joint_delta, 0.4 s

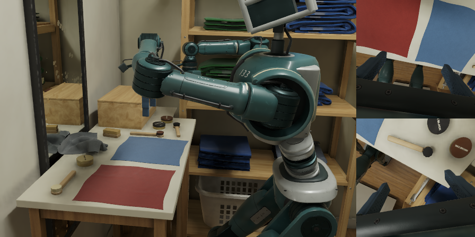R joints 36 103 -34 113 104 -87 -26, 325 -456 148, 0 7 -100, 67 -74 -5, 110. L joints 101 9 -83 89 -79 99 -98, 415 -30 212, 0 0 -100, 0 -100 0, 110. Torso joints 332. Base. Camera 191 1116 542, 11 -95 -30, -99 -12 2

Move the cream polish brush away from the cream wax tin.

R654403355508419461255500 B500500500
